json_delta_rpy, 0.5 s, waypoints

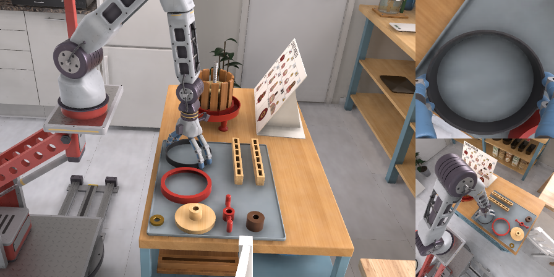R 610 -98 15, 0 0 -100, 71 -70 0, 126, tips 19 -83 140, 18 86 138, -18 86 138, -18 -84 139. Base. Camera 645 -1349 859, 2 85 -53, 100 1 5

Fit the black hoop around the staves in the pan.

{"arm": {"position": {"x": 1.4, "y": 5.1, "z": 94.3}, "rotation": {"roll": 0.0, "pitch": 0.1, "yaw": 5.6}, "thumb": {"thumb_x": -0.4, "thumb_y": 32.6, "thumb_z": 9.1}, "index": {"index_x": 0.0, "index_y": -55.6, "index_z": 10.4}, "middle": {"middle_x": 0.0, "middle_y": -55.5, "middle_z": 10.3}, "ring": {"ring_x": 0.0, "ring_y": 52.4, "ring_z": 9.1}}, "base": {"forward": 0.0, "left": -0.1, "turn_left": 0.0}}
